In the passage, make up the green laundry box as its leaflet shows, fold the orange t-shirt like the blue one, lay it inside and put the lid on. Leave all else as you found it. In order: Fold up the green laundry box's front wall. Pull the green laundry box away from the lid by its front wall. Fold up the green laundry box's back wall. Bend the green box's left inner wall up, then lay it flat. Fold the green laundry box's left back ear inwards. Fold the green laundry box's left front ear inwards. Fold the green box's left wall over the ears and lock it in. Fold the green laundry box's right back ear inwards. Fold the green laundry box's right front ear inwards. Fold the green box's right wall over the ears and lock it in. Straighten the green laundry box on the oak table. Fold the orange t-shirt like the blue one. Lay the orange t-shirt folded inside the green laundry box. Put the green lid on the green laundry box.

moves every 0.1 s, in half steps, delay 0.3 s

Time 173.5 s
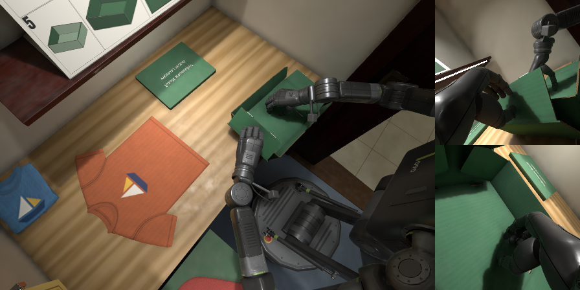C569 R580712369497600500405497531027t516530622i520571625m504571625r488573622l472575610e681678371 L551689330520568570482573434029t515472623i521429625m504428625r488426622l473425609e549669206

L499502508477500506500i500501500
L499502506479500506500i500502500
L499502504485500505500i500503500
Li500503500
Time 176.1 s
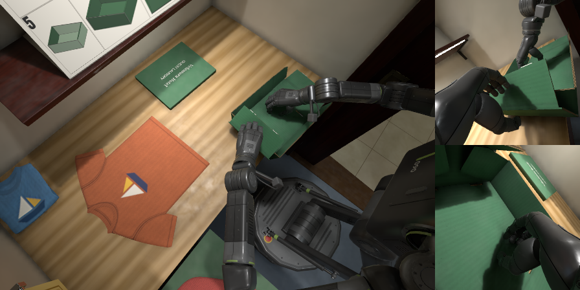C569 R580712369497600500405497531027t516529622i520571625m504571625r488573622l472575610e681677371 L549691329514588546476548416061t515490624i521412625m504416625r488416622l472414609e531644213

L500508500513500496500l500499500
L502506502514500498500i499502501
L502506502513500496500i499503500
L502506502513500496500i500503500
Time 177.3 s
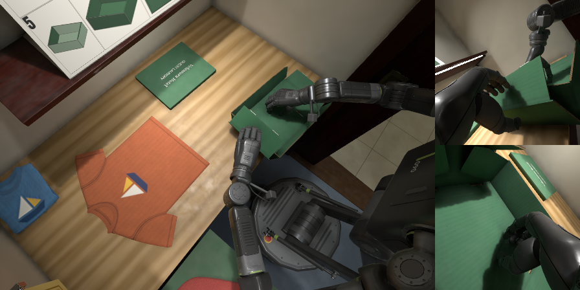C569 R580712369497600500405497531027t516529622i520571625m504571625r488573622l472575610e681677371 L550694329519570569481571433057t515487624i521414625m504416625r488415622l472414609e548668206

L505504503515500495500t499513501
L505504503517500495500t500505500
L507504505515500495500t500503500i500498500m500499500r500498500l500499500
L505502507
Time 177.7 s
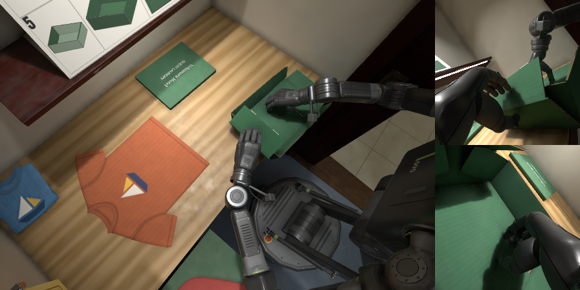C569 R580712369497600500405497531027t516529622i520571625m504571625r488573622l472575610e681678371 L551694329521562575483578440052t515485624i521418625m504418625r488418622l472415609e554674206

L503498508500500500500m500499500
L504496510494500501500
L504496510492500503500
L506496511492500503500
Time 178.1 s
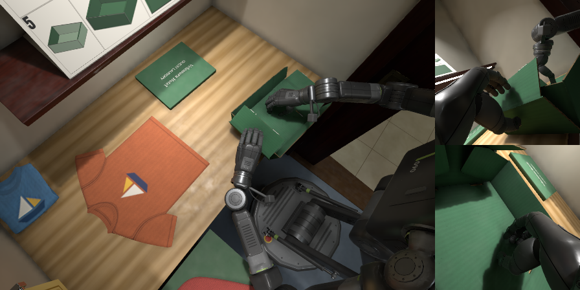C569 R580712369497600500405497531027t516530622i520571625m504571625r488573622l472575610e681678371 L552695330523555580485583447057t515489624i521417625m504417625r488416622l472415609e560680208

L504496510492500501500t500501500i500498500m500498500r500499500l500499500
L504496510492500501500
L504496510492500501500m500499500
L506496511492500503500
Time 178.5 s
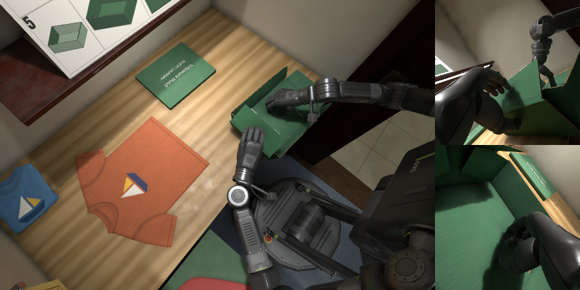C569 R580712369497600500405497531027t516530622i520571625m504571625r488573622l472575610e681678371 L553694331522559578484581443058t515489624i521416625m504417625r488416622l472414609e558678208

L506498511492500503500
L504498511492500501500
L504498511492500501500t501501500m500499500r500499500l500499500
L506498513490500502500
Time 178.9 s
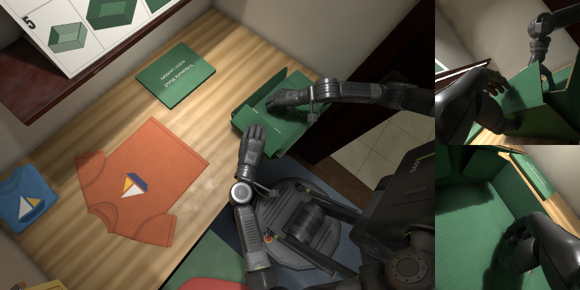C569 R580712369497600500405497531027t516530622i520571625m504571625r488573622l472575610e681678371 L554693332521563575483577439061t515491624i521415625m504416625r488415622l472413609e554675208

L507496515487500504500t501501500
L507498515485500505500
L506498513487500504500
hold
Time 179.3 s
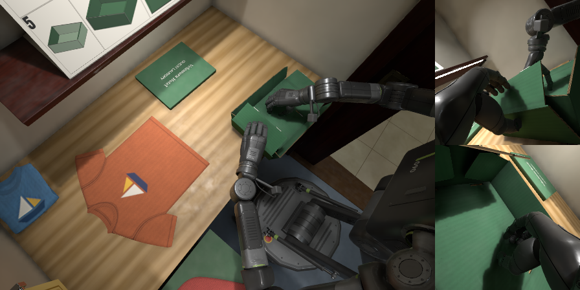C569 R580712369497600500405497531027t516530622i520571625m504571625r488573622l472575610e681678371 L555693334520568571482573435063t515492624i521414625m504415625r488415622l472412609e550672209

L501500506496500501500t501499500
hold
Lt501498500
Li500501500
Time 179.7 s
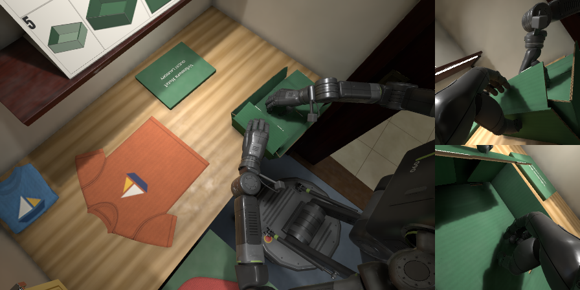C569 R580712369497600500405497531027t516529622i520571625m504571625r488573622l472575610e681678371 L556693335518573566480568430064t515493624i521414625m504415625r488414622l472412609e543664212

L501500504498502500500t500498500
L501502506492504501500i500502500
L502504510488504502500t500498500
L500504510487504504500t501497500e463452522
L500506510487504504500e466452524
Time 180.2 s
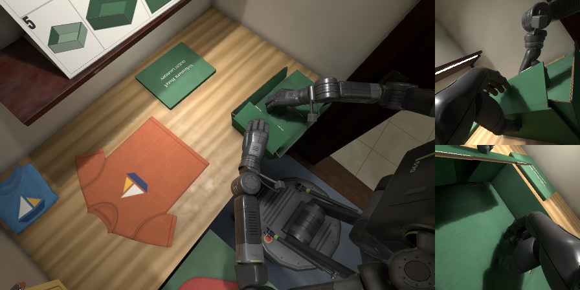C569 R580712369497600500405497531027t516529622i520571625m504571625r488573622l472575610e681678371 L556693336518574565480568429063t515493624i521414625m504415625r488414622l472412609e542664212

L499506508485504505500i500503500e469454523
L501506508485506505500i500501500r500503500l500503500e474460525
L501506508485506505500t500492500i500505500m500502500r500506500l500505500e474458527
L501506506485508505500t500491500m500503500r500503500l500502500e474458529
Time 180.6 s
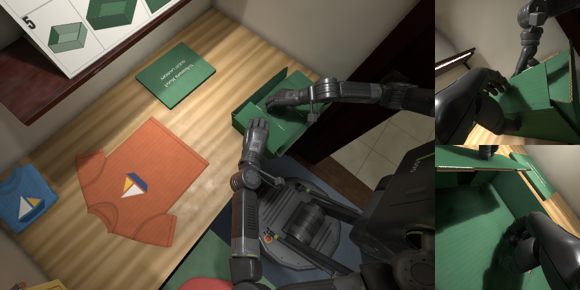C569 R580712369497600500405497531027t516529622i520571625m504571625r488573622l472575610e681678371 L556694337519579558476561425062t515491624i521414625m504415625r488414622l472412609e536656216

L499506506485508505500i500506500r500503500l500503500
L499508506485508507500i500506500m500503500r500503500l500503500
L499508508485506507500t500495500m500504500r500504500l500504500
L499508506485506507500i500505500l500503500
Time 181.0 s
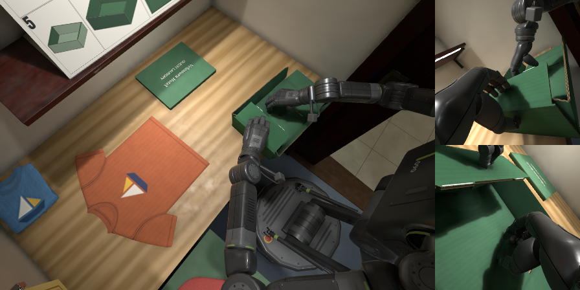C569 R580712369497600500405497531027t516529622i520571625m504571625r488573622l472575610e681678371 L557695337518585550471553420056t515486624i521415625m504415625r488419622l472417609e531648221

L501508506485508507500i500505500m500505500r500503500
L501510504485508507500t500496499l500502500
L501510504485508507500t500495499i500505500m500506500r500502500l500502500
L501510504485508507500r500502500l500503500
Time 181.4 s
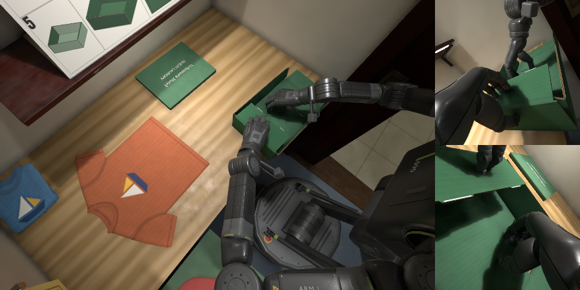C569 R580712369497600500405497531027t516530622i520571625m504571625r488573622l472575610e681678371 L557696338517590541465544417051t516482624i521418625m504416625r488422622l472420609e528641226

L503510504485510507500m501506500
L503514504485508505500t500496500i500504500r500502500
Lm501506500
Ll500501500
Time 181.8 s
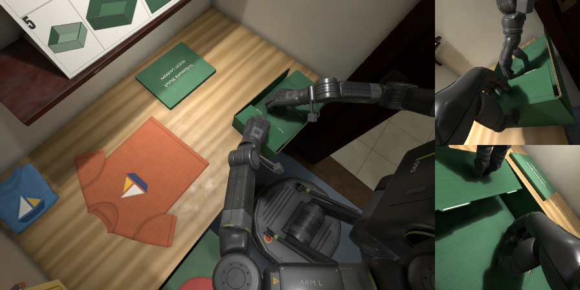C569 R580712369497600500405497531027t516529622i520571625m504571625r488573622l472575610e681678371 L557696338515594532459535416046t516480624i521421625m503418625r488425622l472423609e526637231

Lt500498500r500502500l500502500
Lt500499500
Lt500498500
L504514499492504501500t500493499i500503499m500506499
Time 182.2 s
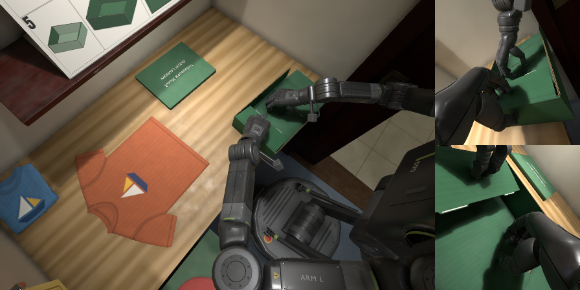C569 R580712369497600500405497531027t516529622i520571625m504571625r488573622l472575610e681678371 L556697338513595527456530415043t515479624i521424626m504419625r488426622l472424609e526635234

L504516499489508504500t501490498i500505499m500507499
L504518501485510505500t501488498i500506499m500508499r500502500l500501500
L504520501485510505500t501488497i499506499m501508499r500503500
L504522501483508505500t500489498l500501500
L504524499483510507500t500487497i500506499
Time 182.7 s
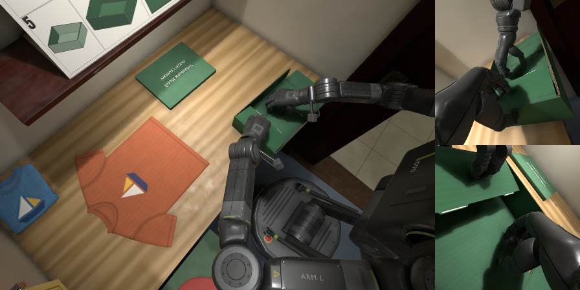C569 R580712369497600500405497531027t516529622i520571625m504571625r488573622l472575610e681678371 L556697338512596524454527416040t515478624i521426625m503420625r487427621l472426609e526634235

L504528497483510507500t500484496i500507499m501508499
R510532498 L504532497485510505500t500483496i500508499l500501500
L505534495485510505500t501482496i500509499e503498528
L498502502500498500500t501481496m501508500e500500498
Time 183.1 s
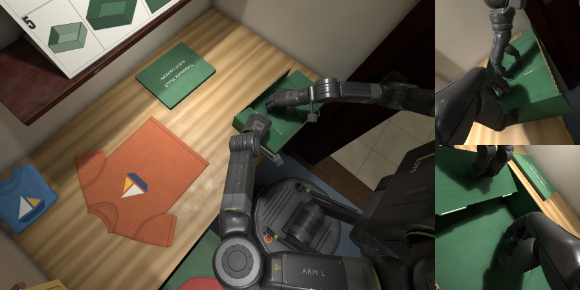C569 R580712369497600500405497531027t516530622i520571625m504571625r488573622l472575610e681678371 L556697339509598518448520417039t516478624i521427625m503422625r487429621l472427609e525632239

L498502502t500480495i500510499e501504492
Lt501478494i500512498m500510499r500501500l500501500e501506496
Lt501477493i499511498m500510498r500503500l500502500
Lt501476493i499512498m500511498
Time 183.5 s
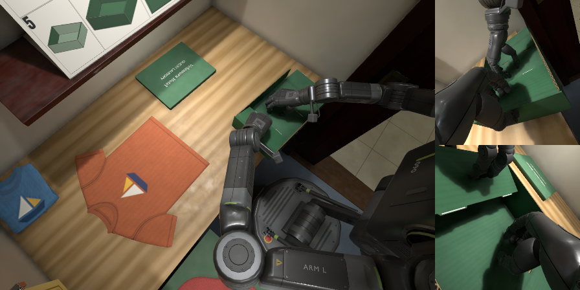C569 R580712368497600500405497531027t516530622i520572625m504571625r488573622l472575610e681678371 L556696339507599515445517418037t517477624i521426625m504423625r487430621l472428609e525631240

Lt501474492i500512497l500502500
L501504506498500500500i500512497
L501504506503502495500t501483496i500506499m500505499r500497500l500498500
L501504506507502493500t499499499i500496501m500499500r500492500l500492500
L501504506509500490500t499508500i500490501m500494500r500489500l501490500
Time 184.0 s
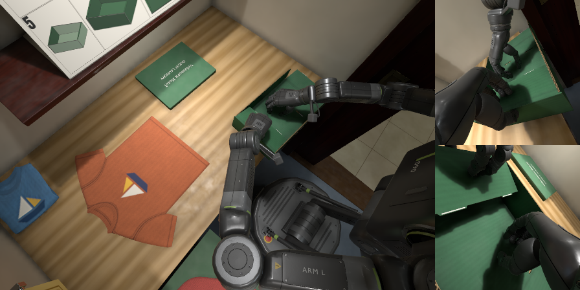C569 R580712369497600500405497531027t516530622i520571625m504571625r488573622l472575610e681678371 L556696339508598517446518418033t516476624i521430625m504426625r487432621l472430609e525632239

L503502508510500490500t499510500i500489501l500491500
L503500506512502490500t499509500m500494501
L501500504512502490500i500498500m500496501l500498500
L498500502512500490500t500501500
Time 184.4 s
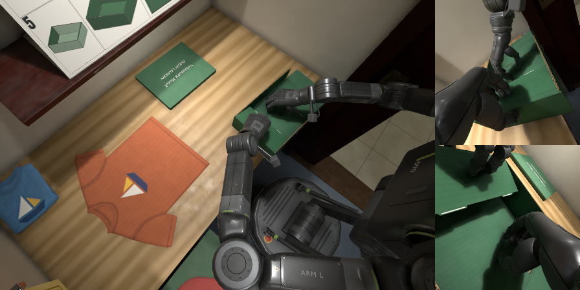C569 R580712369497600500405497531027t516530622i520571625m504571625r488573622l472575610e681678371 L556696339512597521447524419037t516479624i521427625m504425625r487425621l472423609e526635237

L500500502510500490500t500499500
Lt500498500
L501500504m499500500
Lm500501500
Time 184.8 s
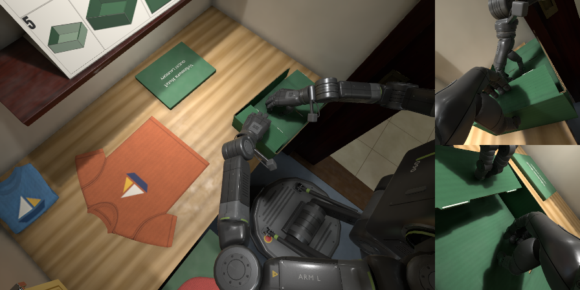C569 R580712369497600500405497531027t516530622i520571625m504571625r488573622l472575610e681678371 L557696339519594529448534422052t515487624i521421626m504419625r487421621l472418609e528641234

hold
Lt501497500m500502500
hold
Lm500502500
L501500504498502500500m500503500
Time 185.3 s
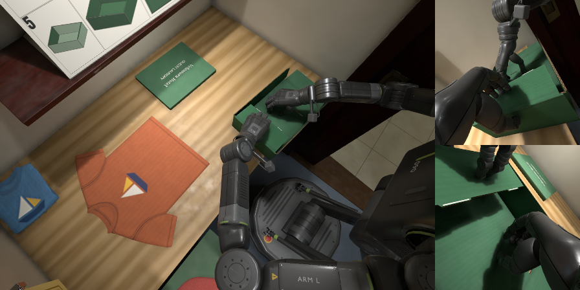C569 R580712369497600500405497531027t516529622i520571625m504571625r488573622l472575610e681678371 L557696340521593531449538423052t515487624i521421626m504419626r487421621l472418609e528643233

L501502504494502503500t501496501e494482511
L503504504491502506500t500496500m500503499e491474518
L503504504489502508500t500497500i500501500
L503504504489502508500t500495499i500502499r500504500l500505500
L501504504491502506500t501489499i500506500m500503500r500505500l500506500
L500506502493502505500t501483497i500508499m500505499
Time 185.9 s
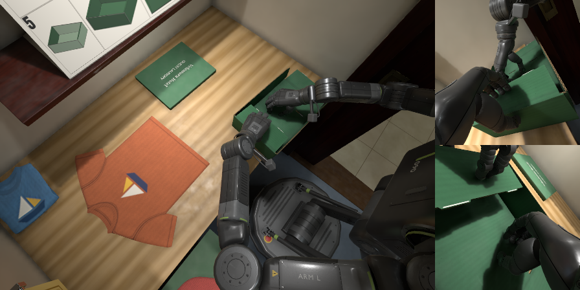C569 R580712369497600500405497531027t516529622i520571625m504571625r488573622l472575610e681678371 L557696340519594527447533422051t515486625i521421626m504420625r487421621l472418609e527641235

L500506502493502505500t501485498
L503504504493502505500t501488498r500503500l500503500
L503504508492502503500t501493499i500501500m500502500
L503504508494502503500t501495499r500501500l500501500
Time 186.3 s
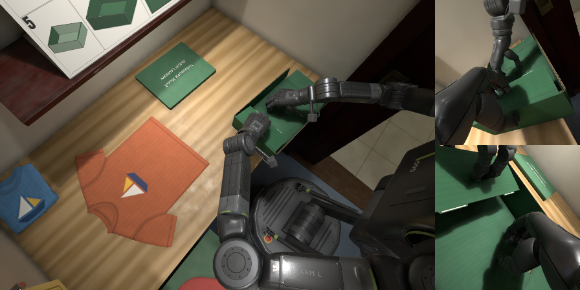C569 R580712369497600500405497531027t516529622i520571625m504571625r488573622l472575610e681678371 L557697339515596522445527421043t515482624i521426625m504423625r487426621l472424609e526637237

L503506506494502503500t500498500i500498500m500500501r500498500l500497500
L503506504495504505500t500501500i500496500m500499501r500495500l500495500
L503508504493504505500r500495500l500495500
L503508504493504505500t500501500m501498501
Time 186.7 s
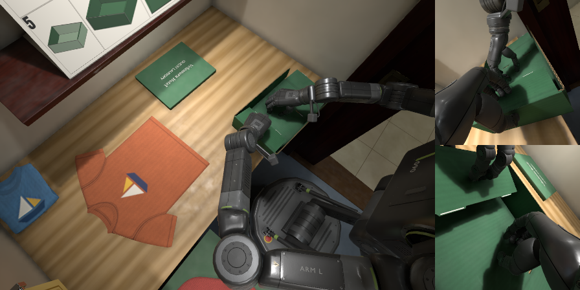C569 R580712369497600500405497531027t516529622i520571625m504571625r488573622l472575610e681678371 L557697339513598518443522421041t515482624i521428625m504425624r487428621l472426609e526635240

L503508504492504503500r501500500l500499500
L502508502492504503500t501494500i500502500m500500501r500505500l500505500
L500508502493504505500t501485498i500506500m500503500
L500508502493504505500t501491499i500503500m500502500r500504500
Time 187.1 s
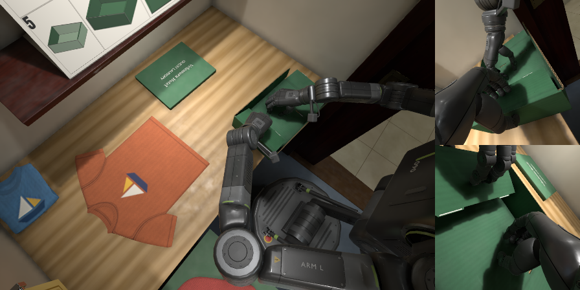C569 R580712369497600500405497531027t516529622i520571625m504571625r488573622l472575610e681678371 L557698340510599514440517422046t515484624i521424625m504423625r487423621l472421609e526634242

L502510502493502505500
L502510502492502503500m500503500l500501500
L502510502492504503500t500494500
L502510502492504503500
